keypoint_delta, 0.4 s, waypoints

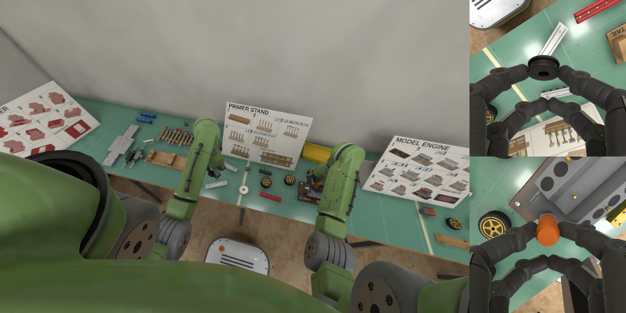R 361 720 288, 0 100 0, 53 0 -85, 16, tips 19 -16 146, 18 16 146, -18 6 142, -18 -6 142. L -89 657 337, -1 100 0, -70 -1 71, 26, tips 18 16 147, 18 -26 146, -18 -6 144, -18 7 144. Base. Camera 848, 0 85 52, 100 0 0

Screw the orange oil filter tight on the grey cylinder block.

R497500514528500491477500512t500514495i500481492m500492497r500508497 L500500500510500489489500511t500490496i500515496m500506497r500494497 B500500500
